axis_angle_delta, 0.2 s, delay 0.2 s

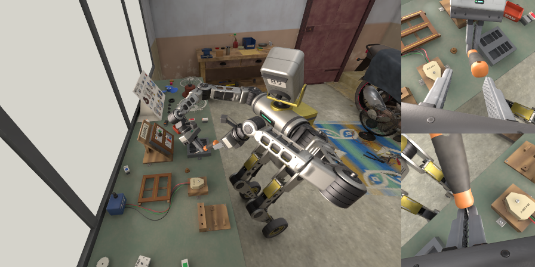R 449 -29 171, -44 49 -75, 75 66 0, 4. L 399 68 272, 34 -57 -75, -86 -50 0, 47. Base. Camera 652 597 808, -23 -74 -63, -94 34 -5

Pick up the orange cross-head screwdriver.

right position: -0.3 1.7 0.6; rotation: 0.25 0.16 -0.96 11.6; gripper: 0.0
left rotation: -0.22 0.60 -0.77 0.2
base: 0.0 0.0 0.0
